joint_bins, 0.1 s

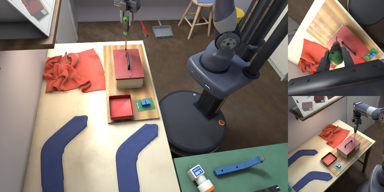R joints 43 31 74 0 73 102, 412 -332 281, 2 -1 -100, -57 82 -2, 32. Torso joints 501. Base. Camera 857 418 843, -38 -47 -80, -83 55 8

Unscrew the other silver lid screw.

127 128 128 127 128 85 2 128 128 128 128
